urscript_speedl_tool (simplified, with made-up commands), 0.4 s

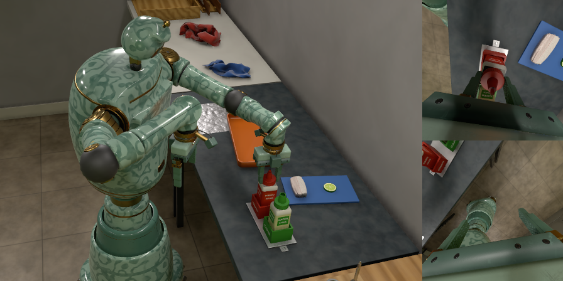R -43 927 1165, 0 100 0, -31 0 -95, 110. L 229 1062 1305, -1 100 -2, 97 1 23, 46. Base. Camera 2053, 2 57 82, 100 -4 0

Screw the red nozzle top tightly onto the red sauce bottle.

right: speedl(in_tool([0.000, 0.000, 0.000, 0.00, 0.00, 0.00]), a=5)
right: rq_move(0)
left: speedl(in_tool([0.000, 0.000, -0.002, -0.01, -0.01, 0.47]), a=5)
left: rq_move(162)
set_base([0.000, 0.000, 0.000])
